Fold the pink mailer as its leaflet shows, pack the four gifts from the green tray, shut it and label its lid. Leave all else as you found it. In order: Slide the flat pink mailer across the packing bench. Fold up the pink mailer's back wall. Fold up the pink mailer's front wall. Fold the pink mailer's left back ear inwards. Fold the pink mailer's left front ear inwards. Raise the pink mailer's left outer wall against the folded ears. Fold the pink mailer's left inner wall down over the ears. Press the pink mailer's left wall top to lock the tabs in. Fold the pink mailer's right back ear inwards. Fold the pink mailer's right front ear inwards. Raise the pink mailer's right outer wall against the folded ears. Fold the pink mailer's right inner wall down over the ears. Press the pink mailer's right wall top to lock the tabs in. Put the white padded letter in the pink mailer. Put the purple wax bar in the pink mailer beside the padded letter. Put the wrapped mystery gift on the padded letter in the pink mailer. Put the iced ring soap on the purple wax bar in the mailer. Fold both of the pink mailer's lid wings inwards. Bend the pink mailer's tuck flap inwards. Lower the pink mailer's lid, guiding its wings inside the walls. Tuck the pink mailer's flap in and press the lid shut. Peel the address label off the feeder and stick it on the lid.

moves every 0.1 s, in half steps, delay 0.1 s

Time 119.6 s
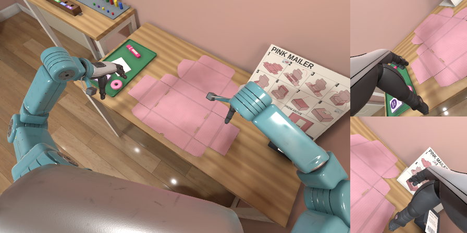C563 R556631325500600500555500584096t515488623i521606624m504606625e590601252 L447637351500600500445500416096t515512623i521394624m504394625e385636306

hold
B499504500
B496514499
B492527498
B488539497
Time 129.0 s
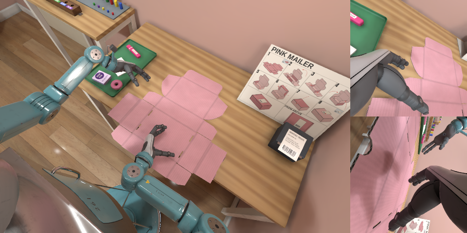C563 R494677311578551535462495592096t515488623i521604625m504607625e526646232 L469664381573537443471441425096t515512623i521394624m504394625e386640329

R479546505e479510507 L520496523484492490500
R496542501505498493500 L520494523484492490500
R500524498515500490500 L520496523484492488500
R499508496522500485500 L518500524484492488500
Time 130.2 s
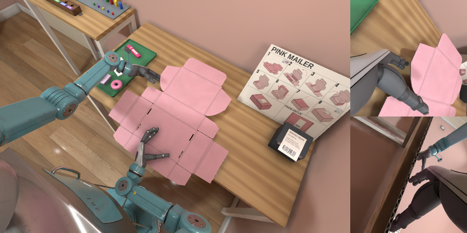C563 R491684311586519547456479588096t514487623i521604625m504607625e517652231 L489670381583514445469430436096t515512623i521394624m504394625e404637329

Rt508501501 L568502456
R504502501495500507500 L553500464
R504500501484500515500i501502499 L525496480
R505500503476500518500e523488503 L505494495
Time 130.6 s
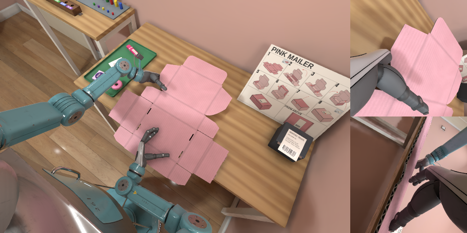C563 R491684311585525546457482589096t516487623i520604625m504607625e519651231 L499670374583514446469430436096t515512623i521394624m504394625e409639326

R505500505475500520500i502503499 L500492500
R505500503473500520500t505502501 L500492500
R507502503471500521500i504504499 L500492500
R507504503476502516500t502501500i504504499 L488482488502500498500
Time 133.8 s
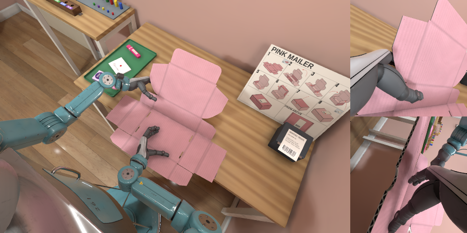C563 R491684312578549539458495591096t516484620i521599626m504607625e523648232 L483667366579531447452477415063t516490625i521416626m504410625e387651315

Ri502493501 L408492564
Rt500503503 L428492549
Rt499504503i502495501 L465496523
Ri502494501
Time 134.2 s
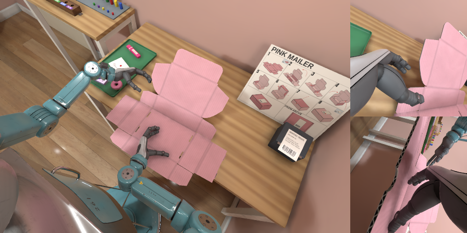C563 R491684312578549539458495591096t515486622i521598626m504607625e523648232 L469666376579531447452477415070t515495625i521411626m504411625e381648319

Rt500502501
hold
Ri503494501
Rt501502500
hold
Rt501501500 L502502500
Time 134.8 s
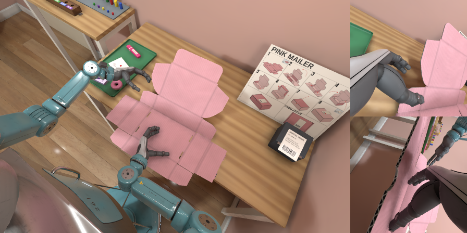C563 R491684312578549539458495591096t515488623i521598626m504607625e523648232 L469666376579531447452477415070t515495625i521410626m504411625e381648319

Ri503493502
hold
Ri503492502 L502500502
Rt501500500i503493501
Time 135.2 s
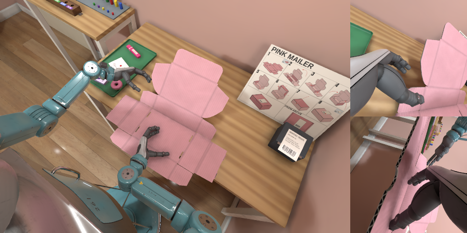C563 R491684312578549539458495591096t515489623i521597626m504607625e523648232 L469666376579531447452477415070t515495625i521410626m504411625e381648319

hold
Ri503494501
Rt501500500
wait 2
Rt501500499
Ri503495501
Rt501501500
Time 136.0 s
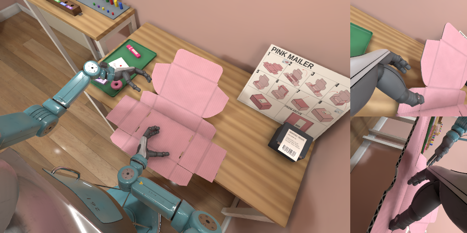C563 R491683312578549539458495591096t515489622i521597626m504607625e523648232 L469666376579531447452477415070t515495625i521410626m504411625e381648319

Rt503503501
Rt502505502
hold
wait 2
Rt502502500
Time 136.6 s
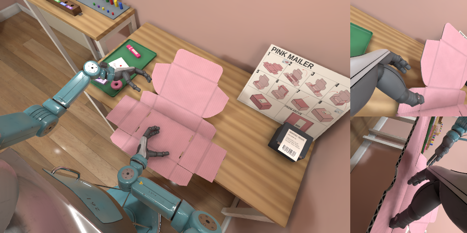C563 R491683312578549538458495591095t516492624i521597626m504607625e523648232 L469666376579531447452477415070t515495625i521410626m504411625e381648319

Rt502501499
hold
hold
hold
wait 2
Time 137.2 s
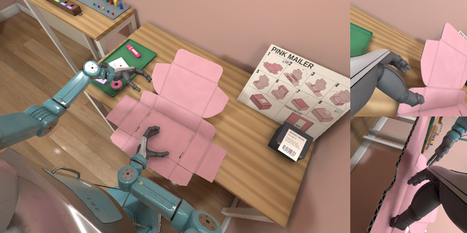C563 R491683312578549538458495591095t516492622i521597626m504607625e523648232 L469666376579531447452477415070t515495625i521410626m504411625e381648319

hold
hold
hold
hold
Ri503495501
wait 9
Rt502500500
hold
hold
L525508462500494500500t500504500i500496500m500496500
Ri503496501 L550514426500490500500t500510500i500491500m500491500
L573510418t501514499i500489500m500486500
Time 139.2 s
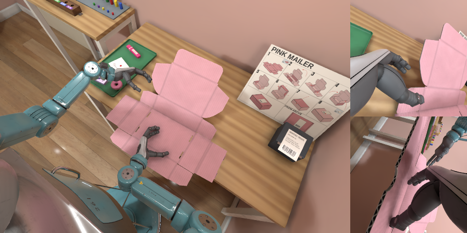C563 R491683312578549539458495591095t516492622i521597626m504607625e523648232 L473668371580531449455477414074t515498625i521408626m504408625e381652314

L582500437498498500500t501513498i500491499m500487500
Ri503495501 L555486462486496502500i500493498
R504508497 L521470479474494504500t500503499i500496499
L500462488466494505500i500494498
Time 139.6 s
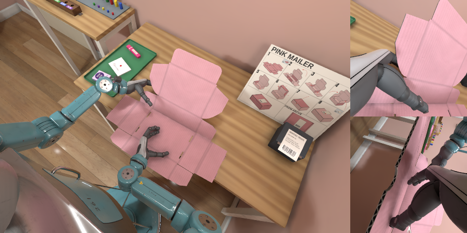C563 R491683312578549538458495591095t516492622i521597626m504607625e523648232 L486666360582528450458471414096t515512623i521399626m504394625e386654310

L499460490464492505500i501494498
L498460486466492505500
L493460479470494504500
Ri503496501 L480470459
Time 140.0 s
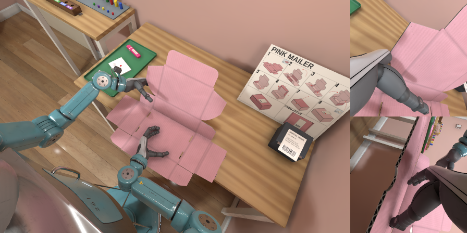C563 R491683312578549538458495591095t516492622i521596626m504607625e523648232 L485657357584518449464449422096t515512623i522392623m504394625e385654311

L467482440504502497500i500501500
Ri504497501 L460500433518508495500
Ri504498500 L458516433525512494500
L458534437529516494500i499501500
